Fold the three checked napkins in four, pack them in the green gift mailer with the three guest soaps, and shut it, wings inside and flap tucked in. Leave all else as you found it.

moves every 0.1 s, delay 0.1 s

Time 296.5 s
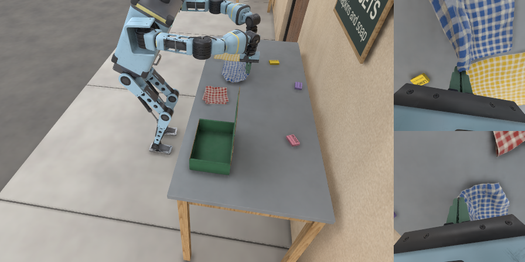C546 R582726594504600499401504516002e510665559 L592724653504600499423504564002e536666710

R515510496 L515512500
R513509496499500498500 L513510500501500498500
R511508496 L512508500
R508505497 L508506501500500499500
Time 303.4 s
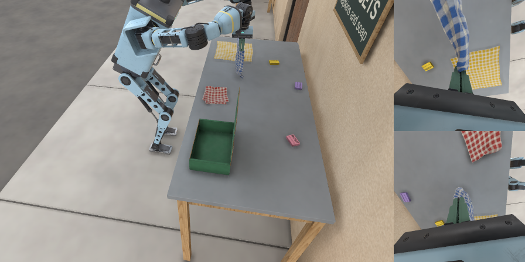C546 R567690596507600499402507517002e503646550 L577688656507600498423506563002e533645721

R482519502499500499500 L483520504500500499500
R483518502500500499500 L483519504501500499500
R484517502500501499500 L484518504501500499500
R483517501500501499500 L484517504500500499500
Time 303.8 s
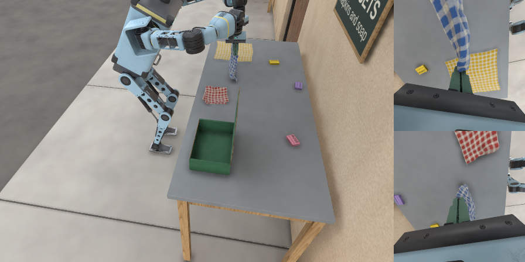C546 R559698597509600499402509516002e500649544 L569696657509600498423508563002e533648728

R483516502500500499500 L483517504500500499500
R483516502500500499500 L483517504500500499500
R483516502499500499500 L483516504500500499500
R483516502499500499500 L483516504500500499500
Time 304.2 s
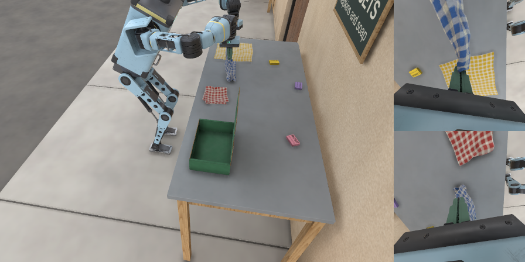C546 R552705599511599499402511517002e497652540 L562703658511599498423510563002e533651733

R483516502 L483516504
R483515502500500499500e495503494 L483516504500500499500
R484514502 L484515503500500498500
R484513502500500499500 L484514504
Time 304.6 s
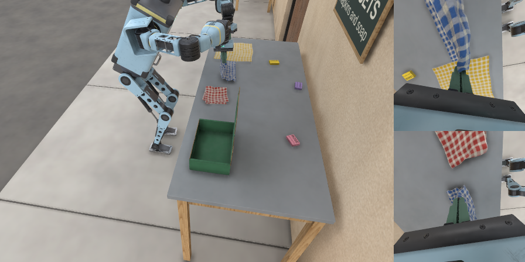C546 R544711600513599498402513516002e495654537 L554710660513599497424512563002e532654737

R483514502500500499500 L484514504e499502505
R484513502499500499500 L484513503501500499500
R485512502499500499500 L484512503
R485512502 L485513504
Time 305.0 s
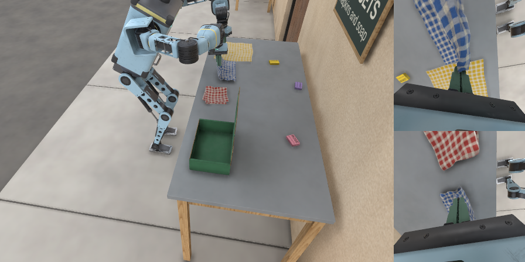C546 R537717601514599498402515516002e493656534 L547715661514599498424513563002e532655739

R485512502 L485512503500500500500
R485512502500500499500 L485511503500500499500
R485511502 L485511503500500499500
R485510502 L485511503
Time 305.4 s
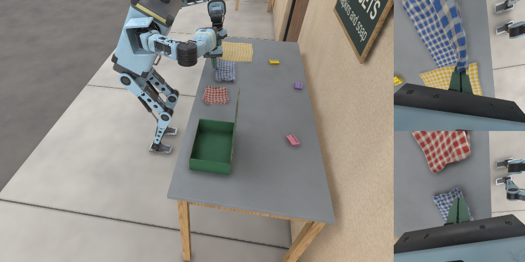C546 R530722602516599498403516516002e492659533 L540720662515599497424514563002e532657741

R485510502 L485511503
R485510502499500499500e499500499 L486510503500500499500
R486509501e499501499 L486509503
R488508502e499503498 L487508503
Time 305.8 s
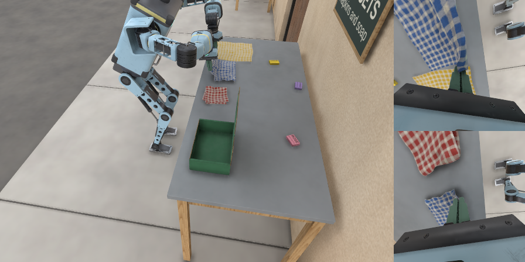C546 R524726603517599497403517516002e492661532 L534725663516599497424515563002e532659741

R489507501 L489507502
R493504501 L493504501500500499500
R496503500 L496504501
R498501500500500499500
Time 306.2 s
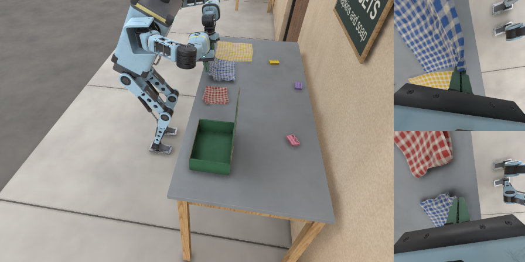C546 R520729604517599497403517516002e491662532 L530727664517598497424515563002e532661741

hold
hold
hold
R502499500500500501500 L501499501
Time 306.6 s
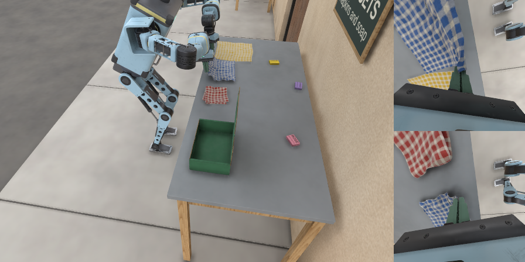C546 R519729604517598497403518516002e491662532 L529728664517598497424515563002e532661741

R503497500 L502497501501500501500
R505494499501501502500 L503494500501500502500
R507492499501501502500 L505492500500500503500
R510491499500501503500 L507491500500500503500
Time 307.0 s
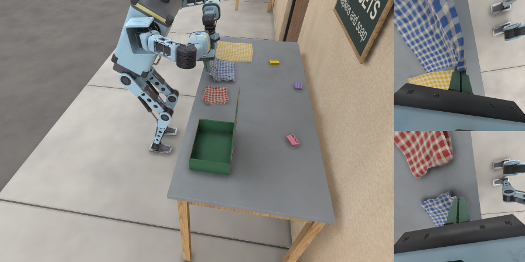C546 R521728604515599498403515517002e491662532 L530726664515599497424513564002e532661742

R512491500500500504500 L509491501501500504500e499491501
R513493500501500504500 L510493501501500504500e499492500
R513495499501501504500 L510495500501500504500e500498500
R513497499501501504500 L511497500501500504500
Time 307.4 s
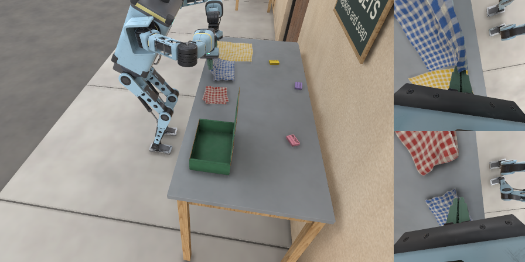C546 R526724604509600499402509518002e493660533 L534722664509600498423508564002e531658742

R514498499501500503500 L512499500501500503500
R517499499501500503500 L514500500501500503500
R518501499500501504500 L515502500501500504500
R519502499500501503500 L516502500501500503500
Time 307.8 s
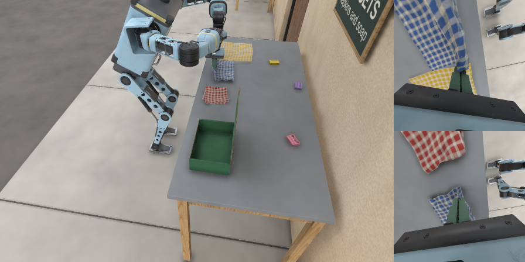C546 R532724603503600500402504519002e495661535 L539722664503600499423503564002e531659741

R520502499501501503500 L517503499501500503500
R519503499501500503500e507500508 L517504499501500504500
R519503499501500503500 L517504499501500504500
R519503499501501503500 L517504499501500503500
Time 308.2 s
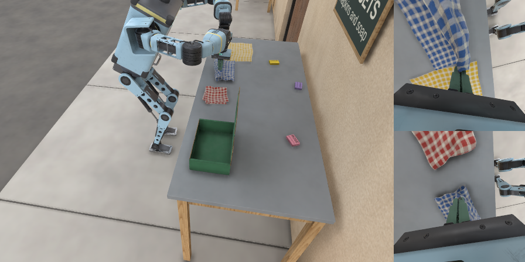C546 R540725603498600500402498519002e498661539 L547724663497600500423498564002e532661739

R518504499500501503500 L516504499501500503500
R516505499500500503500 L514505499501500503500
R515506499501501503500 L513506500501500503500
R515507499501501503500 L513508500501500503500
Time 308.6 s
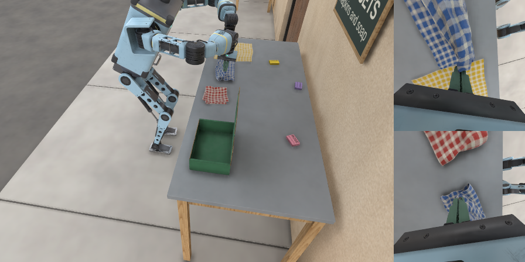C546 R548727603493600501402493520002e502663543 L553726663493600501423493563002e533663736

R515508498500501503500 L513509499500500502500
R514510499500501503500 L513511500500500502500
R513512499500501503500 L512512500501500503500e502504490
R513513498500501503500 L511512500501500503500
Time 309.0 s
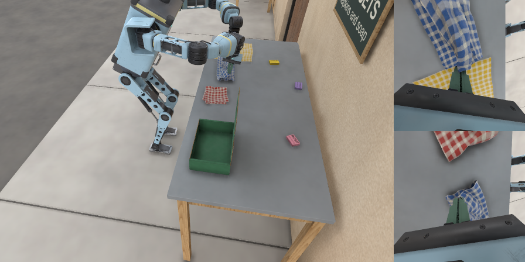C546 R554731603488599502403488522002e505666548 L559730663488599501423490563002e534666733

R512513498501501503500 L511512499501500503500
R511512499501501502500 L510513500
R509511499500501501500 L508512501501500502500
R506508499500500501500e504501507 L505508500
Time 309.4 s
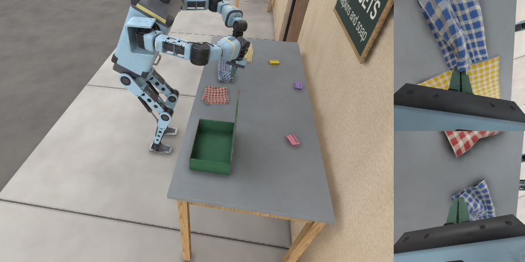C546 R559737602484599503404484523002e508670553 L564735662484599502424486563002e535669728

R504504499500500501500 L503505500
hold
L501501501500500501500
hold
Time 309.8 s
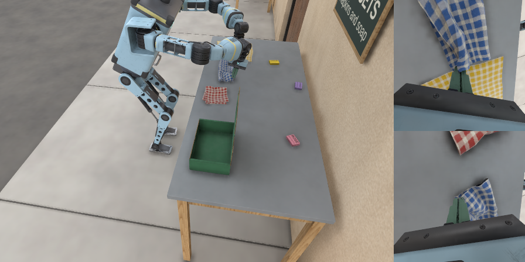C546 R561738602483598503404483523002e509671556 L565737662483599502424485563002e535671726

R500501500
hold
R500502499 L500501500
R500503499 L501503500
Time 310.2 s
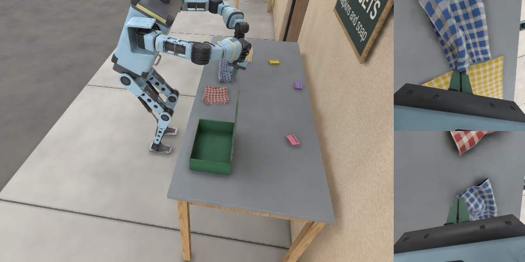C546 R561739602483598503404483523002e509671556 L565737662482598502424485563002e535671726

R501505499500500501500 L503506501501500501500
R502507499500500502500 L504509502
R502509499500500502500 L504510501501500502500
R501508500 L504509501
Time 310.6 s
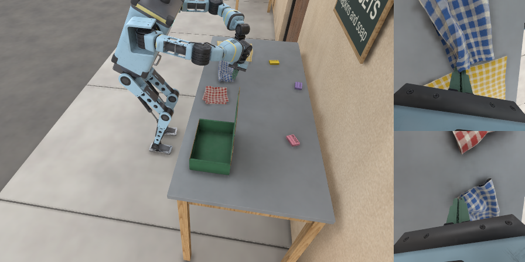C546 R561741602481598503405481523002e509672557 L566740662481598503424484563002e535672725

R501506499500500501500 L503507501
R501504499 L502505501500500501500
hold
hold
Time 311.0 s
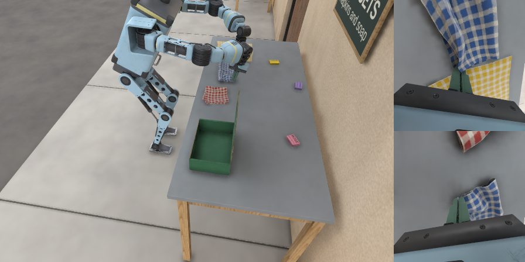C546 R562744602480598503405480523002e510674558 L568743662479598503424482563002e535675723

hold
R500500499500500500508 L500500501501501500510
L500500501501501500508
L500500499500500500500
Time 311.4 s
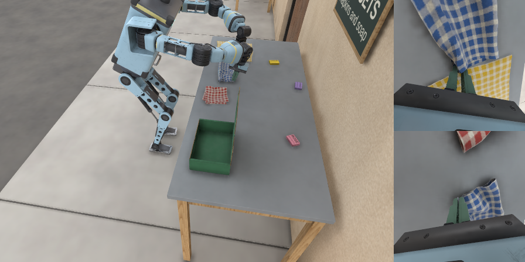C546 R562744602480598503405480523008e510674558 L568743663479598504425482563012e535675723

hold
R500499500500500500508 L500499500500500500509
hold
R500499500
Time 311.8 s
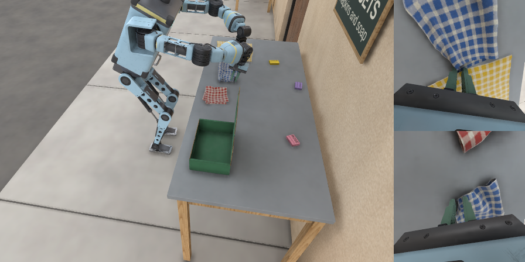C546 R562744602480598503405480523017e510674558 L568743662479598504425482563018e535675723

hold
R501498500 L501498500
R502496500 L502496500
R503493499 L503493500
R504490498 L505490500
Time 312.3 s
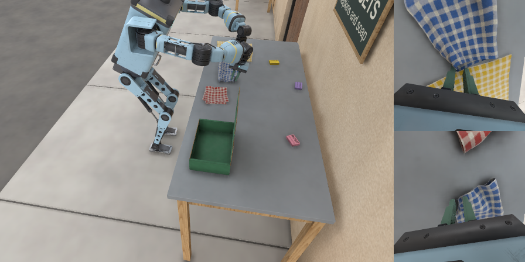C546 R562743601480598503405480523017e510674558 L568742662479598504425482563018e535674723

R504487498501500500503 L505487500500500500503
R503487498 L504487501500500500503
R502488499500500499500 L503488501499503499500e501490500
R501488500499500497500 L501488500498508497500
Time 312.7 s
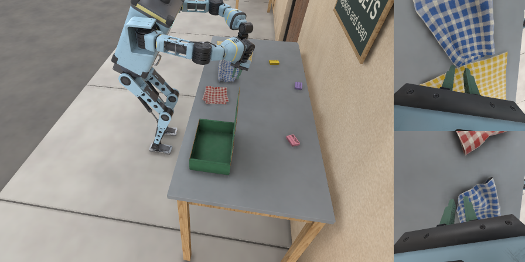C546 R564738601480598504405480523020e510672558 L570737663479598503425482563021e536672722

R499488501499499496504 L500487499498511496504
R497488501499499496500 L499488498498512496500
R497488502499499496503 L499487497497512496500
R497488502500499496500 L498488497497512496500
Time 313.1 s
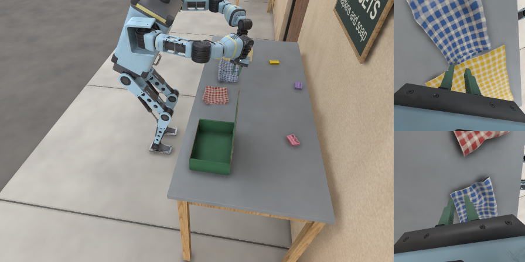C546 R564732601485599502404485522024e509668556 L570731662485599503434487574025e535668724

R496488502500499496500e496490492 L498489497498512496505
R496489503499499495500e496489493 L497489497498513496500
R496490503499499496505 L497489497498514497503
R496490504500499498500 L498490496498515498500
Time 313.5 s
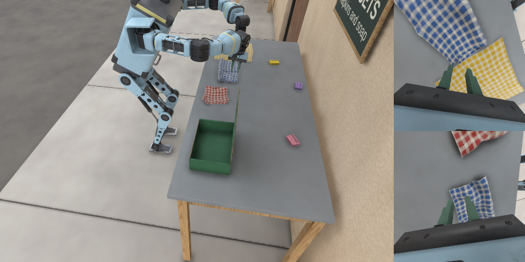C546 R562727602492600501402492521027e507664552 L569726661492600502449494586030e535665727

R496491505500499498503 L497491496499516498500
R496492505500499498500 L497491495499517498500
R496492506500499499503 L496491495499517499505
R496492507499499499500 L496492494499517499500
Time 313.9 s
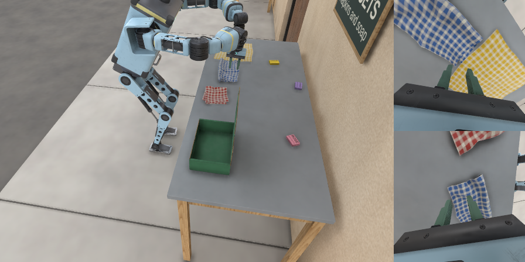C546 R560723604496600501402496519035e506662551 L568722659496600501472498596033e535663727

R496492508499499498503 L496492493499517498503e500493497
R496493509500499498500 L496493493499517498500e500492497
R496493510500499498500 L496493492499517499503
R496494510 L495494492499517499500
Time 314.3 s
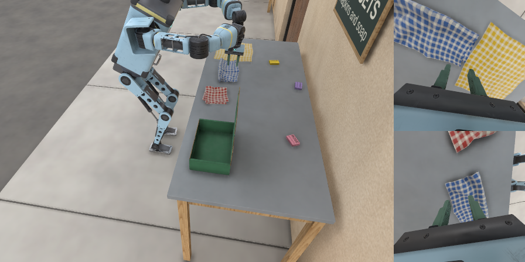C546 R559720607498600500402498518041e506660551 L566718656498600500498499600041e535660726

R497495508500499499500 L496494494499513498500
L498498497500506499500
R500500501500500500503
hold
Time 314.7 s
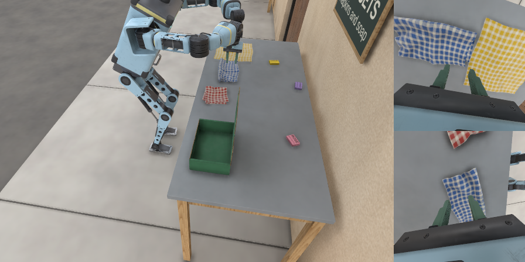C546 R557718611500600500401500517041e507659552 L564716654500600500517500599044e535660726

hold
hold
hold
B500501500
B500504500
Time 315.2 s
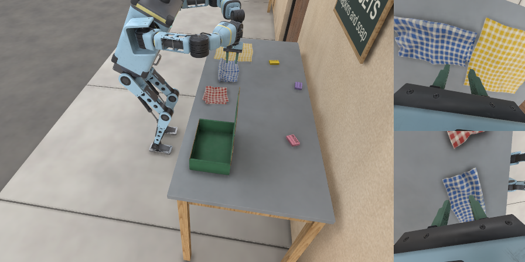C546 R557718611500600500401500517044e507659552 L565716654500600500517500599044e535660725

R500500500 B500509500
B500513500
B500517500
B501521500
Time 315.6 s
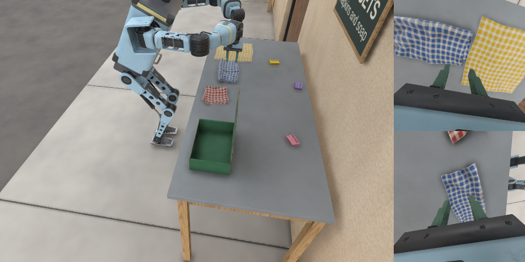C546 R558718615500600500401500517044e507659556 L565716658500600500517500599044e535660729

B501525500
B500528500
B500531501
B501533501
